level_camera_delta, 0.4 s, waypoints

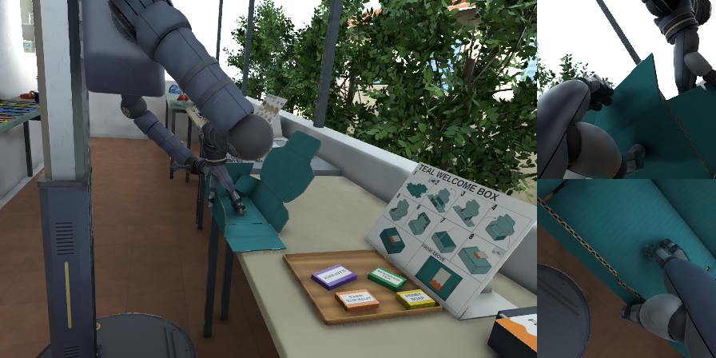R -140 399 1014, -42 88 -22, 79 47 40, 79, tips 12 58 121, 23 143 98, 6 163 88, -19 146 97, -40 123 85. L -120 372 1197, 59 45 -67, -32 89 31, 72, tips 18 -32 123, 13 -120 114, 0 -117 124, -15 -116 119, -32 -112 97. Base. Camera 1234, 3 28 96, 99 -11 0

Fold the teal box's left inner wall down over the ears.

R498506499496497509486t501506497i504498502m504493510r502498503l500501500 L504500509464472512492t489492496i498499499m501501501r501494496l500500500 B500500500
